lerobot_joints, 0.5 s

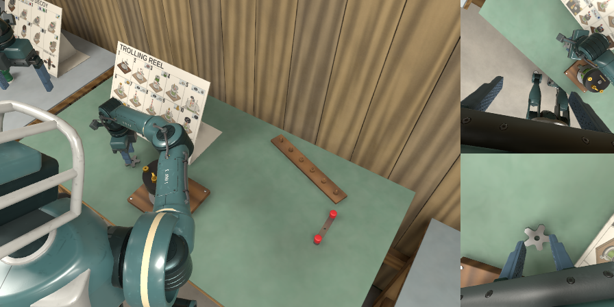R joints 89 -7 -107 52 -81 77 -40, 530 59 42, 0 -1 -100, 99 13 0, 40. L joints 147 33 -122 81 -46 102 -140, 438 208 415, 0 0 -100, 0 -100 0, 110. Torso joints 372. Base. Camera -223 -403 990, 64 9 -77, 11 -99 -3
{"right_j1.pos": 89.0, "right_j2.pos": -6.5, "right_j3.pos": -106.5, "right_j4.pos": 51.8, "right_j5.pos": -80.7, "right_j6.pos": 76.9, "right_j7.pos": -40.1, "right_grip.pos": 36, "left_j1.pos": 147.0, "left_j2.pos": 32.8, "left_j3.pos": -121.8, "left_j4.pos": 81.3, "left_j5.pos": -45.6, "left_j6.pos": 101.9, "left_j7.pos": -140.3, "left_grip.pos": 100, "t1.pos": 372.5, "forward.pos": 0.0, "left.pos": 0.0, "turn_left.pos": 0.0}

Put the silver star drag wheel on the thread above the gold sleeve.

{"right_j1.pos": 86.1, "right_j2.pos": -6.9, "right_j3.pos": -107.8, "right_j4.pos": 50.2, "right_j5.pos": -81.9, "right_j6.pos": 74.6, "right_j7.pos": -40.8, "right_grip.pos": 60, "left_j1.pos": 147.0, "left_j2.pos": 32.9, "left_j3.pos": -121.8, "left_j4.pos": 81.3, "left_j5.pos": -45.6, "left_j6.pos": 101.9, "left_j7.pos": -140.3, "left_grip.pos": 100, "t1.pos": 372.5, "forward.pos": 0.1, "left.pos": 0.0, "turn_left.pos": 0.0}
